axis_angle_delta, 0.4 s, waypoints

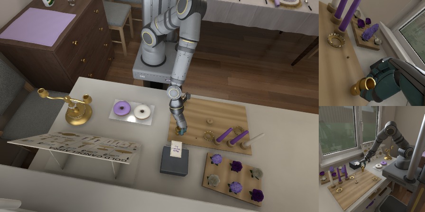R 437 201 852, 0 0 -100, 88 47 0, 25, tips 12 18 105, 18 56 105, 3 56 105. Base. Camera 775 108 1597, -52 -3 -86, -15 99 5

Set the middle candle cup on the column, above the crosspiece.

position: 0.0 0.1 1.0; gripper: 0.8; thumb: 0.2 1.7 -0.4; index: 0.0 -1.2 -0.3; middle: 0.1 -0.4 -0.1
base: 0.0 0.0 0.0
